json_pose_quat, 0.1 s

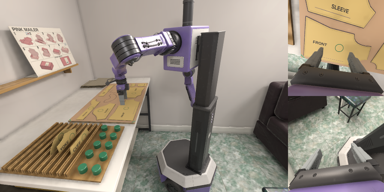R -79 -293 466, -65 14 -75, -1 98 19, 94. L 320 366 886, 0 0 -100, 56 -83 0, 80. Base. Camera -329 927 1286, 58 -70 -41, -79 -62 -7
{"right": {"position": [-0.079, -0.293, 0.466], "rotation": [0.343, 0.040, -0.934, -0.089], "gripper": 0.094}, "left": {"position": [0.320, 0.366, 0.886], "rotation": [0.000, -0.956, -0.294, 0.000], "gripper": 0.080}, "base": [0.000, 0.000, 0.000]}

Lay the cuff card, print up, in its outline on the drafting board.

{"left": {"position": [0.319, 0.374, 0.886], "rotation": [0.000, -0.951, -0.311, 0.000], "gripper": 0.040}}
